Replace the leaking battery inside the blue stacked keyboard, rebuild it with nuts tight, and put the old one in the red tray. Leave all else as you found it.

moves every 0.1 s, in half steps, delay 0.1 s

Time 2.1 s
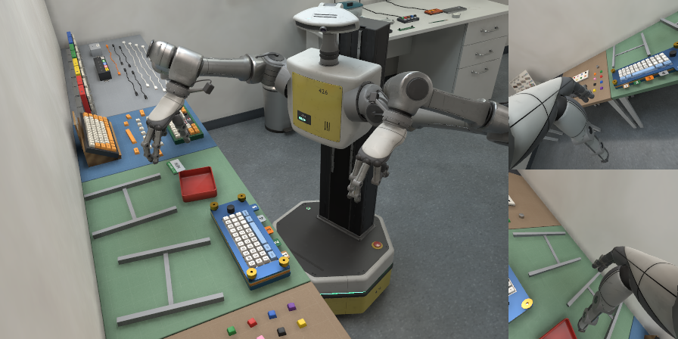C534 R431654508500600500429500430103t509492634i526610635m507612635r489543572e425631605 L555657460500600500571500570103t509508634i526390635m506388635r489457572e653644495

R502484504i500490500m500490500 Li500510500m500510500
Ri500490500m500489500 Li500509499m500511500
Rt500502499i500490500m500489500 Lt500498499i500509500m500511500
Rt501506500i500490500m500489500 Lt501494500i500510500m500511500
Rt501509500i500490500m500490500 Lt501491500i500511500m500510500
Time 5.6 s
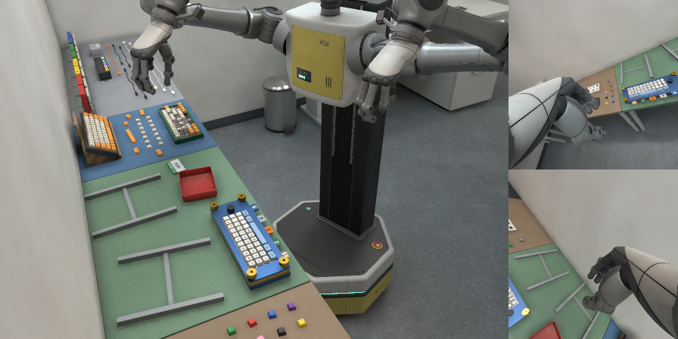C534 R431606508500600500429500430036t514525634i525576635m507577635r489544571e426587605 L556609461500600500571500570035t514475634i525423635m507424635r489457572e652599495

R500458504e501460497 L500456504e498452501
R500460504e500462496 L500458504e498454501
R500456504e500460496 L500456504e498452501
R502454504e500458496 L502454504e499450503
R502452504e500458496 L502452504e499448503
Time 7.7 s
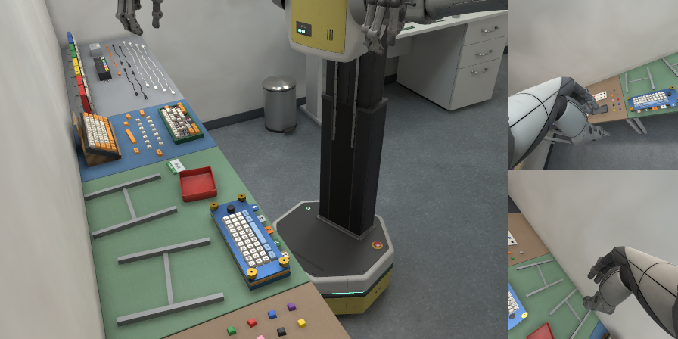C534 R431571508500600500429500430036t514525634i525576635m507577635r489544571e425549606 L556573460500600500571500570035t514475634i525423635m507424635r489457572e652561495

B501508496
L502498504 B503516492
R504498498 B505524488
B506531484
B507538481
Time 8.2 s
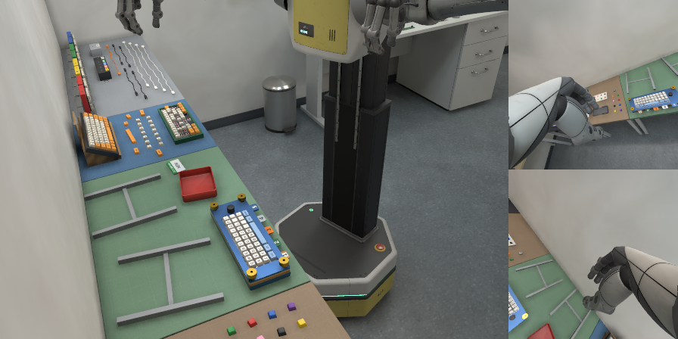C534 R431570507500600500427500432036t514525634i525576635m507577635r489544571e428549603 L555573457500600500573500569035t514475634i525423635m507424635r489457572e653561489

B509545478
B511551474
B512556471
B512559470
R501498502 B512563469
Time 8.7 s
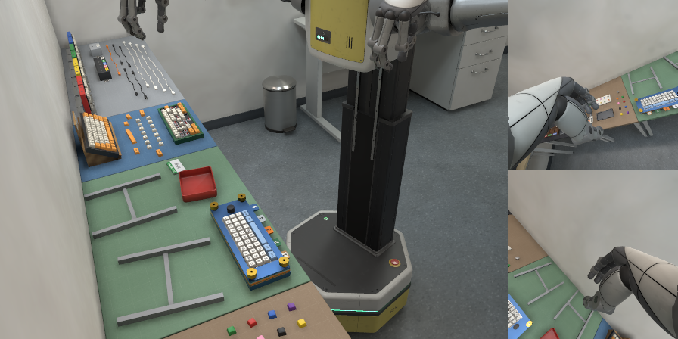C534 R435570498500600500422500438036t514525634i525576635m507577635r489544571e440549594 L554573437500600500578500562035t514475634i525423635m507424635r489457572e654561461

B513565467
B514566466
B514566466
B513565467
B513563468
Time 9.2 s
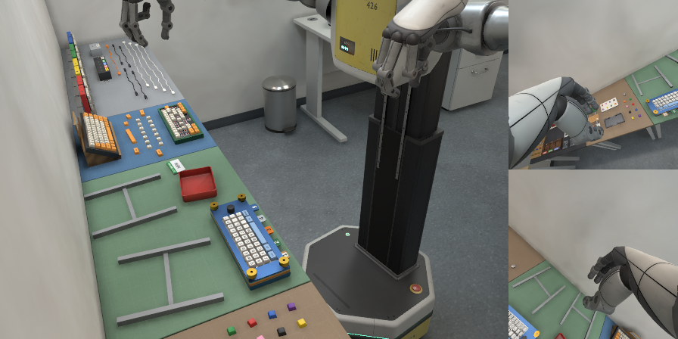C534 R439570484500600500415500447036t514525634i525576635m507577635r489544571e455549580 L550573410500600500585500553035t514475634i525423635m507424635r489457572e652561423

B512560470
B512556472
B510551474
B509545477
B508540480
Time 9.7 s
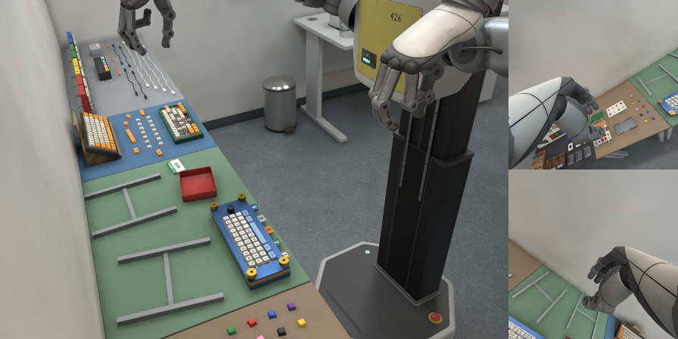C534 R441570472500600500410500457036t514525634i525576635m507577635r489544571e467549566 L544573386500600500590500543035t514475634i525423635m507424635r489457572e647561388

B507533483
B505525487
B503517491
B501509496
hold
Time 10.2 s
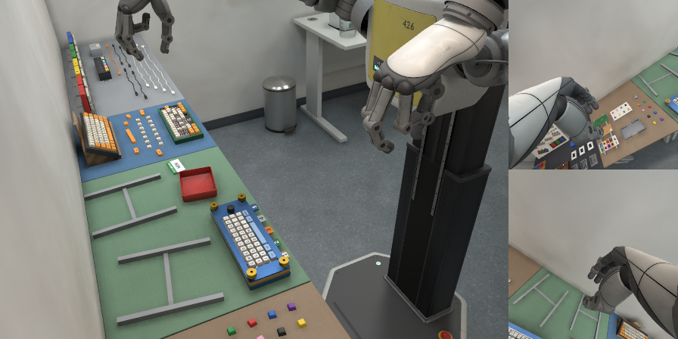C534 R442570465500600500408500462036t514525634i525576635m507577635r489544571e472549558 L539573374500600500592500538035t514475634i525423635m507424635r489457572e642561371

hold
hold
hold
hold
hold
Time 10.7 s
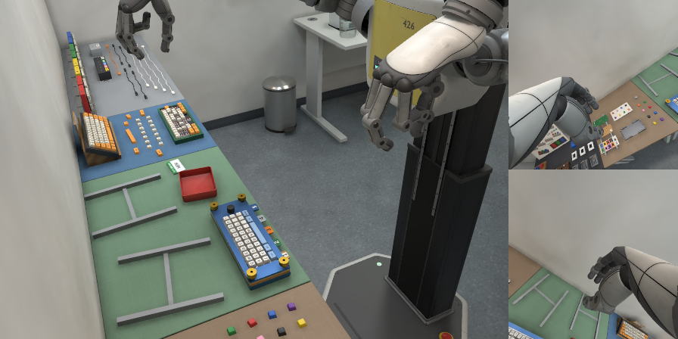C534 R442570466500600500407500462036t514525634i525576635m507577635r489544571e473549558 L539573375500600500592500538035t514475634i525423635m507424635r489457572e642561370

hold
hold
hold
hold
E497502
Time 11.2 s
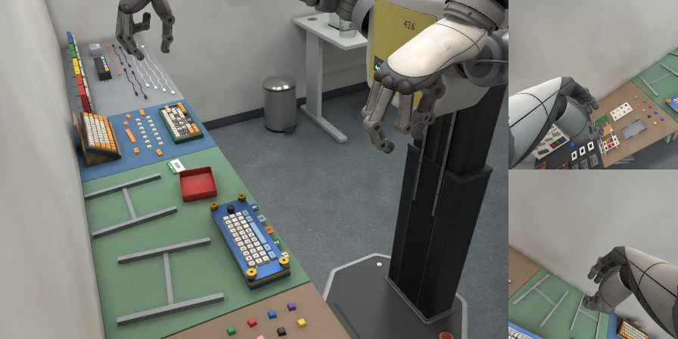C534 R442570465500600500408500462036t514525634i525576635m507577635r489544571e473549557 L539573374500600500592500538035t514475634i525423635m507424635r489457572e642561370

E479514
E451532
E424548
E415554
E430544
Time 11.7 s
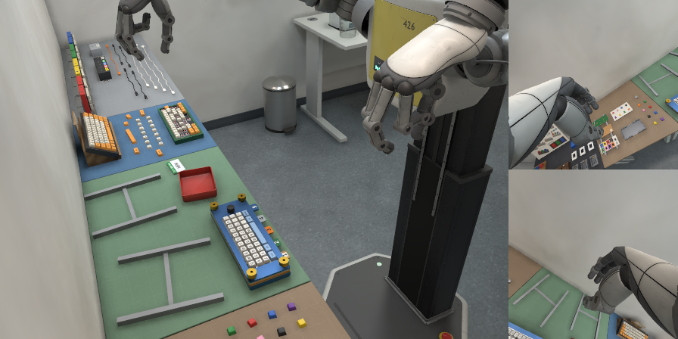C534 R442570465500600500408500462036t514525634i525576635m507577635r489544571e473549557 L539573374500600500592500538035t514475634i525423635m507424635r489457572e642561370

hold
hold
hold
hold
hold
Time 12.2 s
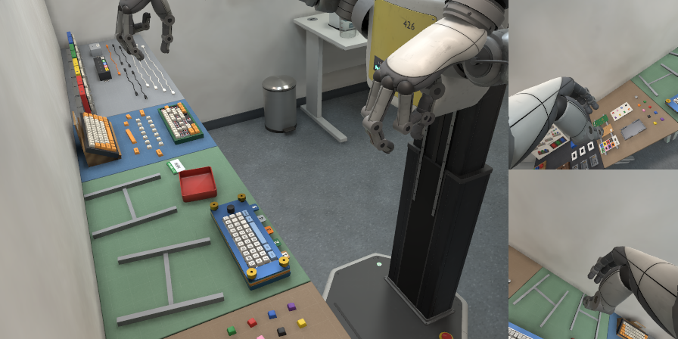C534 R442570465500600500408500462036t514525634i525576635m507577635r489544571e473549557 L539573374500600500592500538035t514475634i525423635m507424635r489457572e642561370

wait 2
L501498503
L497502501501500503500
L491510496501498507500
L482520492504498510500e499526493
L470530490507498516500e493536491
